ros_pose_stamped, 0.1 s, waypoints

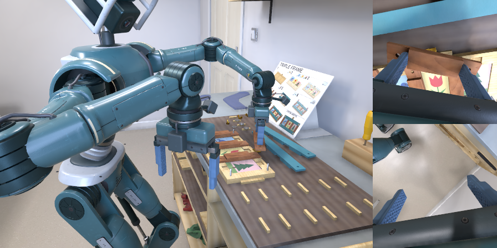R 300 -331 194, 0 0 -100, 94 -34 0, 110. L 513 130 89, 0 0 -100, -6 -100 0, 90. Base. Camera 368 -844 515, -12 92 -36, 99 12 -2
right_pose: {position: {x: 0.2995, y: -0.3307, z: 0.1941}, orientation: {x: -0.820, y: -0.573, z: -0.001, w: 0.002}}
right_gripper: {position: 0.1100}
left_pose: {position: {x: 0.5128, y: 0.1299, z: 0.0891}, orientation: {x: -1.000, y: 0.029, z: -0.002, w: 0.001}}
left_gripper: {position: 0.0895}
base: {forward: 0.0000, left: 0.0000, turn_left: 0.000}

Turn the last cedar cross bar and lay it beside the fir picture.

right_pose: {position: {x: 0.2993, y: -0.3307, z: 0.1936}, orientation: {x: -0.820, y: -0.573, z: 0.001, w: 0.003}}
left_pose: {position: {x: 0.5088, y: 0.1181, z: 0.0893}, orientation: {x: -0.997, y: 0.074, z: -0.002, w: 0.001}}
left_gripper: {position: 0.0805}
base: {forward: 0.0000, left: 0.0002, turn_left: 0.001}
